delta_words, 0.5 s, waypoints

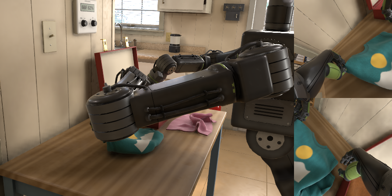R -25 364 1088, -1 100 0, -99 -1 15, 19, tips 15 32 123, 21 65 125, 4 68 125, -12 68 121, -28 70 109. L -115 370 866, 0 100 -1, 86 0 -51, 0, tips 16 -45 121, 21 -60 125, 4 -56 124, -13 -55 122, -28 -57 109. Base. Camera 461, 1 27 96, 100 -4 0

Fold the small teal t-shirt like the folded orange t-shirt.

R left 33 down 46 near 5 cw 2 open 7t500494501i500502500m500500500r500500500l500500500 L left 1 tipaway 0t501492497i500509497m500501499r500500500l500500500 B500500500
